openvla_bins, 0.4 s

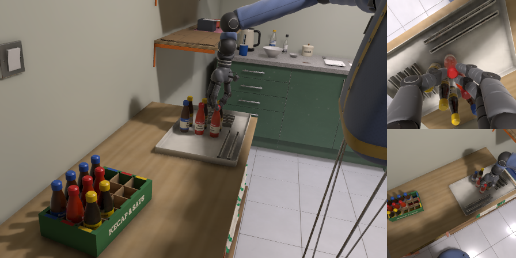R 110 -108 1564, -13 93 33, -72 14 -68, 14, tips 0 -20 176, 15 18 177, -15 16 177. Base. Camera 663, 7 -92 -39

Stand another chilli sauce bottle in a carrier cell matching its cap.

128 109 118 128 128 128 1 128 128 128 128 127 128 128 128 129 128 128 128
